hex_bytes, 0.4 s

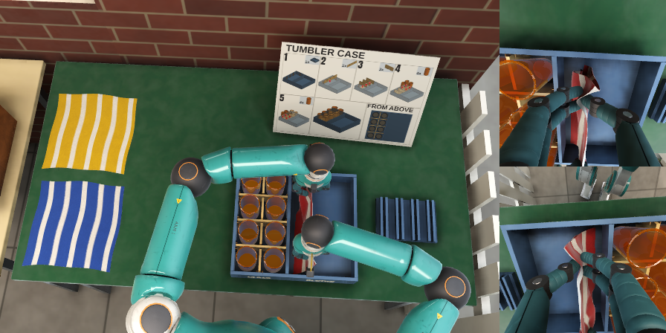R 140 1357 246, 1 100 -1, -100 1 6, 0, tips 0 -11 146, 12 5 147, -12 4 147. L 150 1357 419, 0 100 -1, 100 0 -6, 0, tips 0 5 142, 12 -8 145, -12 -8 145. Base. Camera 1461, -1 94 34, 100 1 0

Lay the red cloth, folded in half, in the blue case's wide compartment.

7FF6C0924800800800FF28008008008008008008008008007FD945929800800800FFF800800800800800800800800800800800800
